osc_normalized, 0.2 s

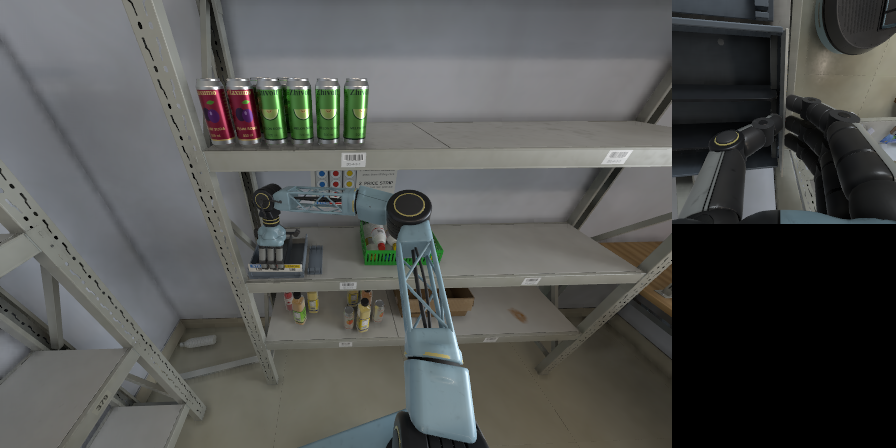R 735 235 1009, -13 8 -99, -96 24 14, 0, tips 0 -12 175, 30 9 178, 0 9 178, -30 10 178. Base. Head -15 34. Camera 26 179 1651, 80 -22 -56, -27 -96 0

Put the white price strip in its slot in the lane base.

[0.002, -0.003, -0.013, -0.020, 0.006, 0.000, 1.00, 0.000, 0.000, 0.000, 0.000, 0.000, 0.000, 0.000, 0.000, 0.000, 0.000, 0.000, 0.000, 0.000, 0.000, 0.000, 0.000, 0.000]
